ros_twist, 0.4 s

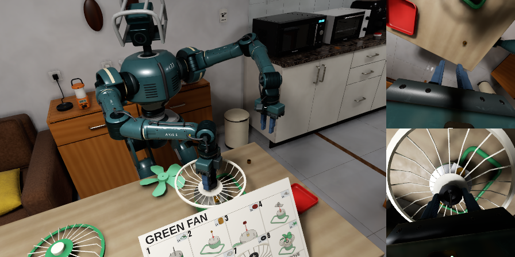R 578 -93 128, 0 0 -100, -47 88 0, 53. L 550 236 198, 0 0 -100, -100 -5 0, 28. Base. Camera 1121 -482 759, -72 45 -52, 57 81 -9

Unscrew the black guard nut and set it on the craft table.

right_twist: {linear: {x: 0.000, y: 0.000, z: 0.093}, angular: {x: 0.00, y: 0.00, z: 0.00}}
right_gripper: {position: 0.043}
left_twist: {linear: {x: 0.000, y: 0.000, z: 0.000}, angular: {x: 0.00, y: 0.00, z: 0.00}}
left_gripper: {position: 0.028}
cmd_vel: {linear: {x: 0.000, y: 0.000}, angular: {z: 0.000}}
